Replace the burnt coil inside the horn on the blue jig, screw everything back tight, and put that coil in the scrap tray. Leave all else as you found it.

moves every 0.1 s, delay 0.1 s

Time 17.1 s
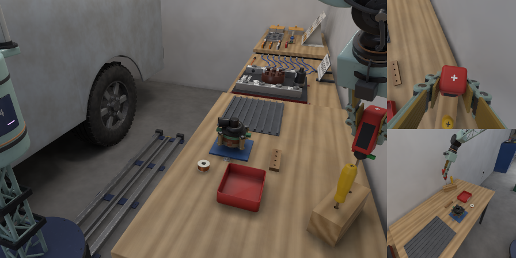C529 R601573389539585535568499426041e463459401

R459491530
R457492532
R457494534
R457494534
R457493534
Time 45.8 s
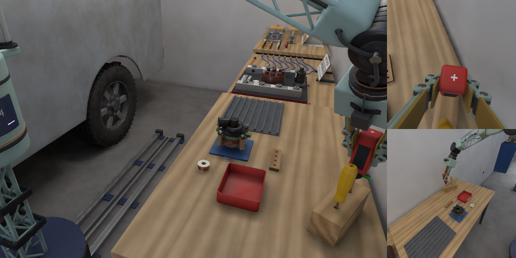C529 R605593386538586534568500427041e469484398

R500506500
hold
R500499500
hold
R499500500501500500524
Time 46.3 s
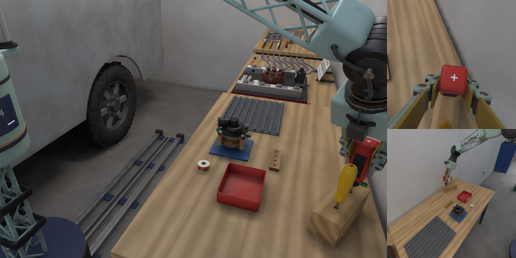C529 R605596386538586534568499426041e469485398

hold
R500500500500500500500
R500500500
hold
hold
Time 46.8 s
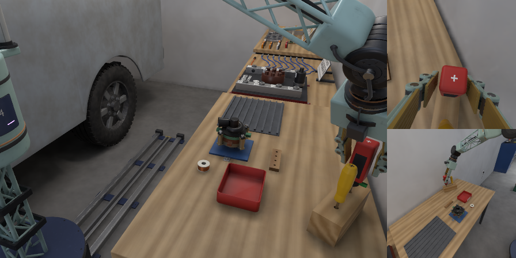C529 R605596386538586534568499426065e469485398

R499499499
R498494498
R495487495
R489475490
R484465486
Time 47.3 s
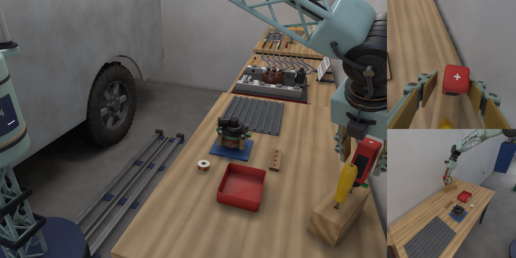C529 R604594385538586534568499426065e468482398

R481457483
R480457484500500501540
R480466493499502502540
R481478506499505503540
R478490524497509505540
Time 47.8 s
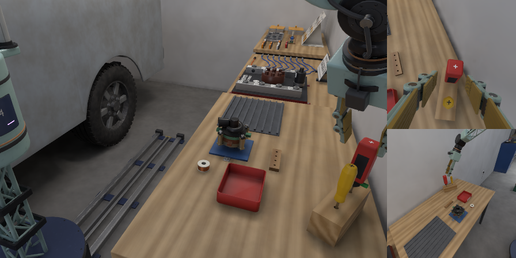C529 R594573378539586532565498424076e459455396

R474498537496513507540
R470500546495515509540
R470501549495516510527
R470505549495517510500
R469508549496517510500
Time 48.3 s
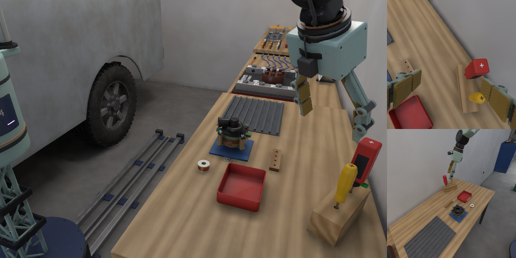C529 R581572396537591519547500412138e454433412

R470513548496516510500
R471516547497515511500
R470517548498516511500
R470517547499516511500
R470516547499516510500
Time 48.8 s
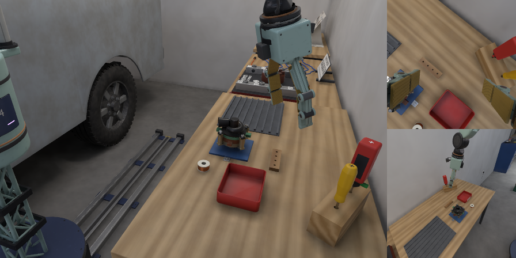C529 R565578421527596505518500402138e453422433

R471517547499516510500
R470517548500516510500
R470517548501516511500
R470518547502516510500
R472518546502516510500
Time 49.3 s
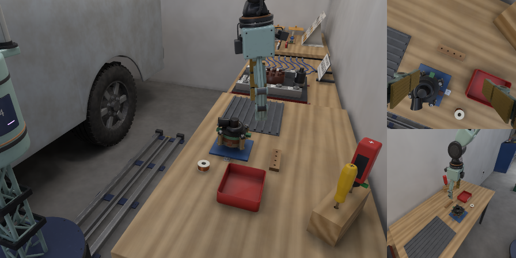C529 R548587448511599498485500401138e454421454

R475521540502514508500
R481523531502510507500
R488522518502506505500
R496517508
R499510502
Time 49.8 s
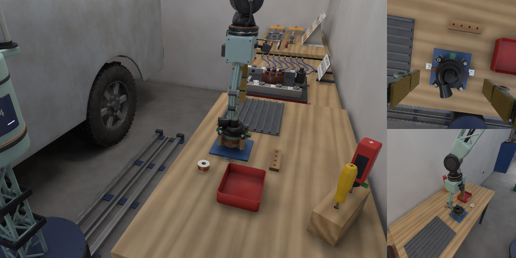C529 R538598464500600499466499406138e458427462

R500503500501500500500
hold
hold
R500507499
R500515499
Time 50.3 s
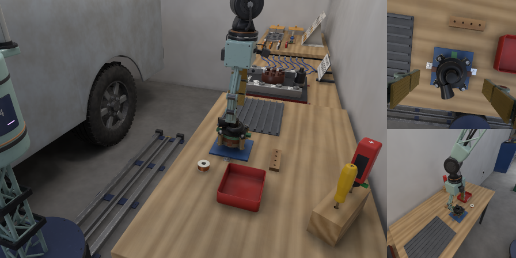C529 R538600465500600500466500406138e459428462

R501529500
R501539500500500500493
R500542500
R500538500
R500527500
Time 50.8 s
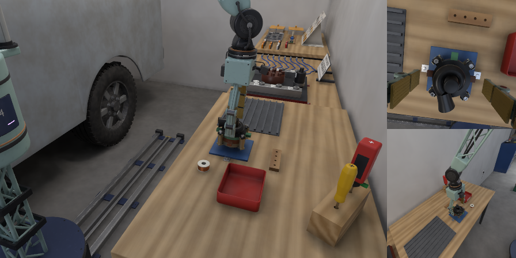C529 R538617464499600500466500406138e466441462

R500517500
R499507500
hold
hold
R500500500500500500460
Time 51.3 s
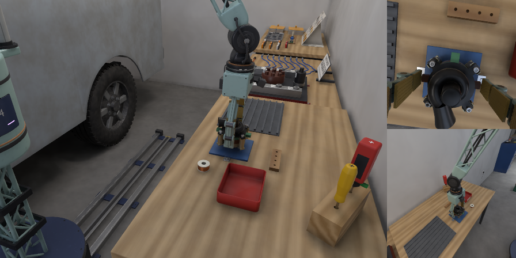C529 R538623464500600500466500406131e467444462

R500500500500500500460
R500500500500500500460
R500500500500500500490
R500500500500500500490
R500500500500500500490
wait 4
R501498500
R501496500
R500494500
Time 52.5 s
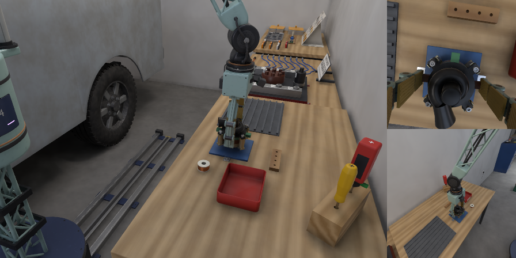C529 R538623464500600500466500406125e467444462

R500494500
hold
R500498500
hold
hold
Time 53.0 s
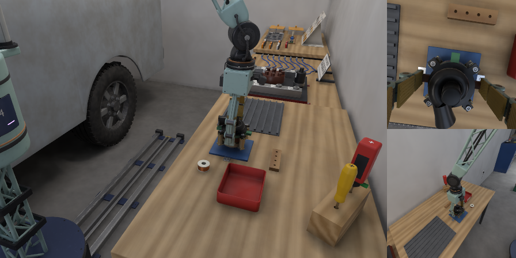C529 R539621464500600500466500406125e467443462

R500495500
R500490500
R499482500
R500477501
R502478507
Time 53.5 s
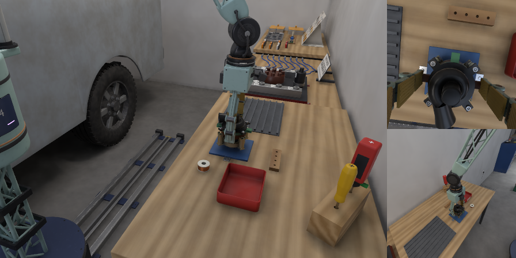C529 R538616464501600500466500406125e464438462

R504484514
R509493523
R512497532
R515499542
R517501548
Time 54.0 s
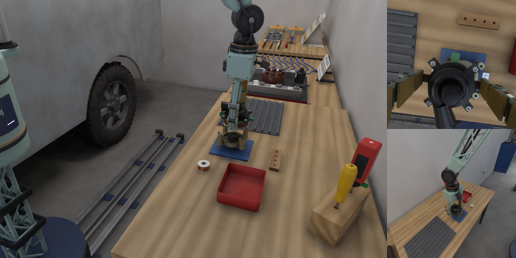C529 R543610475499600500466500406125e464439471

R518502551
R518505552
R517512550
R517519547
R516523542
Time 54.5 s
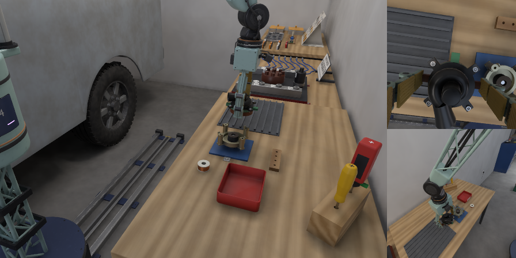C529 R552614502499600499466498406125e468452488

R513523536
R510522528
R507522519
R504521509
R501519502
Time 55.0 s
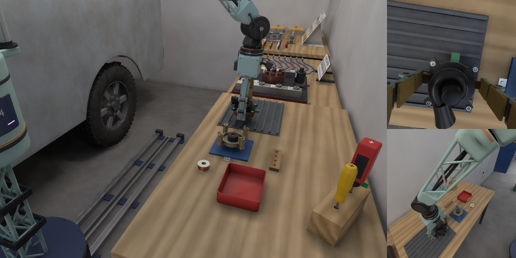C529 R558626517499600499466499406125e471466496

R499514499
R500509499
hold
hold
R500501500500500500513
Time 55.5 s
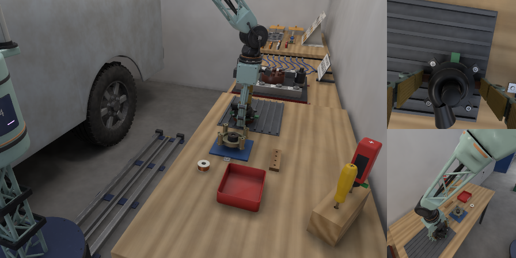C529 R558632517500600500466500406125e472469496

hold
hold
hold
R499499500
R500494500
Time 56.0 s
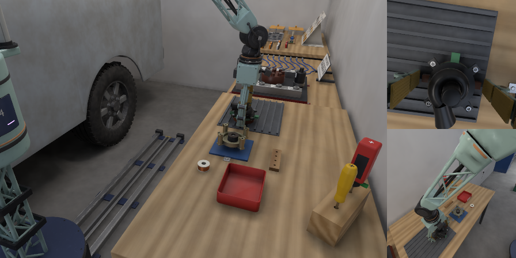C529 R558632517500600500466500406138e472469496

R500485500
R500470500
R499458500
R500454499
R499458497
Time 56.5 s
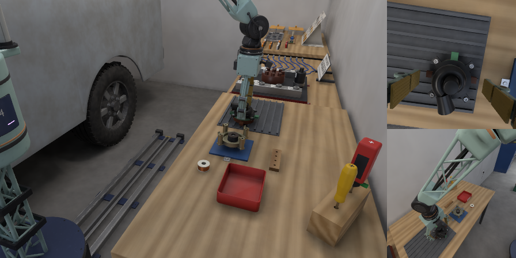C529 R558618517501600500466501406138e468456495

R496472488
R492485476
R487496462
R484498451500500501460
R481499446500500501460
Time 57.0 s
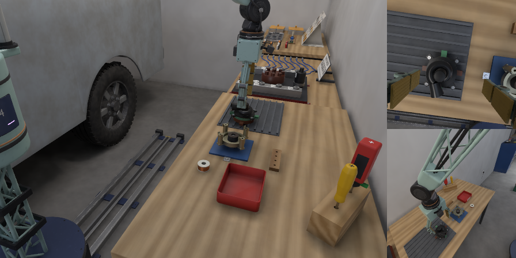C529 R553608505501600500466500406138e465445485

R481499445500500501460
R480500445500500501460
R481499446499500501460
R482499449499500501460
R484499455499500501461
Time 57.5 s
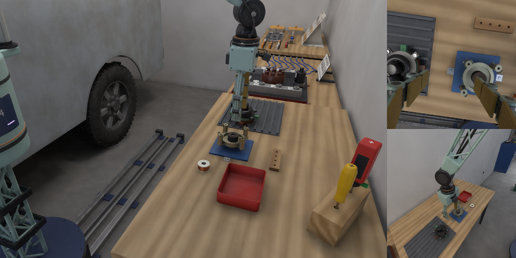C529 R543607477501600501466502406089e462435468

R488499466
R493500480
R497501491
hold
hold
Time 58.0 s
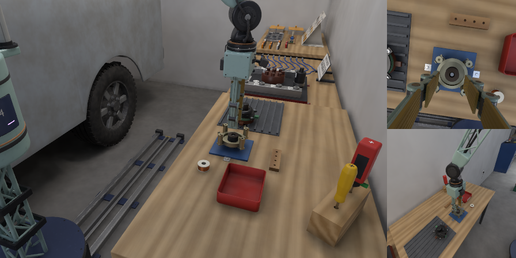C529 R538607464501600501466502406058e461432461

hold
R500506501
R500513501
R500525501
R500531500500500500492
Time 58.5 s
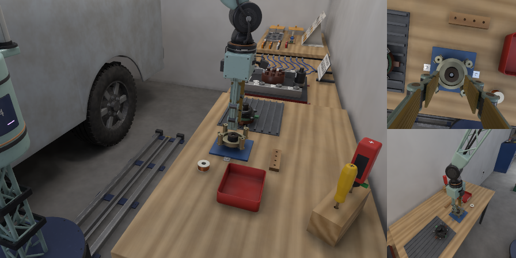C529 R538611465500600500466500406058e463436462

R500527500
R500518500
R500507500
hold
R500500500
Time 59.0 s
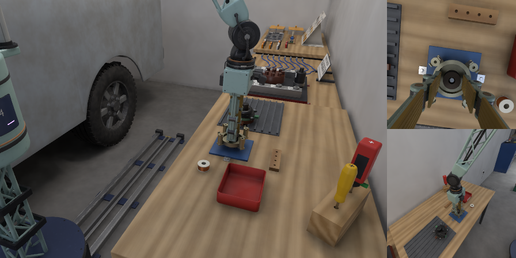C529 R538621465500600500466500406050e467442462

R500500500500500500480
hold
hold
hold
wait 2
R500495500
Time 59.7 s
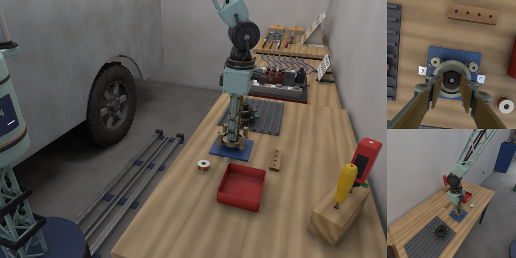C529 R538621465500600500466500406038e467442462

R500488500
R500476499
R500468497
R500471489
R500480479
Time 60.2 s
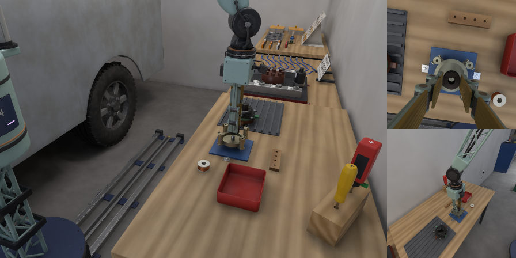C529 R538609463501600500466500406038e462434461

R500491466
R500496456
R501500450
R500503448499501500500
R499506449
